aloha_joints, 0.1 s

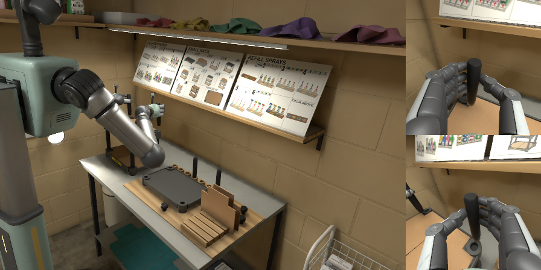R joints 26 33 -48 112 13 -39 126, 681 -57 1158, 93 34 -18, 34 -94 1, 18, tips 0 -19 144, 23 16 147, 0 16 147, -23 16 146. L joints 35 42 -57 107 30 -51 132, 729 227 1151, 97 6 -22, 6 -100 0, 18, tips 0 18 144, 23 -17 146, 0 -18 147, -23 -17 146. Torso joints 879. Base. Camera -517 -1038 1619, 81 45 -37, 51 -86 6
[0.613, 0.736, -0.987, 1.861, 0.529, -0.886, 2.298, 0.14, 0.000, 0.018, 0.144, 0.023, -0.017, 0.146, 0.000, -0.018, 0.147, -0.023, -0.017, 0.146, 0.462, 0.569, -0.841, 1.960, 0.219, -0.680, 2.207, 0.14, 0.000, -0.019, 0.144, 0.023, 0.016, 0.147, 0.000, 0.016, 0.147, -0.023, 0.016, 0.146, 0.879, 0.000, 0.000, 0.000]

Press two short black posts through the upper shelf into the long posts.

[0.620, 0.724, -0.997, 1.858, 0.546, -0.894, 2.279, 0.03, 0.000, -0.009, 0.130, 0.023, -0.001, 0.140, 0.000, -0.001, 0.140, -0.023, -0.002, 0.140, 0.457, 0.581, -0.833, 1.961, 0.210, -0.671, 2.221, 0.03, 0.000, 0.010, 0.129, 0.023, -0.001, 0.140, 0.000, -0.001, 0.140, -0.023, 0.001, 0.140, 0.879, 0.002, 0.006, 0.018]
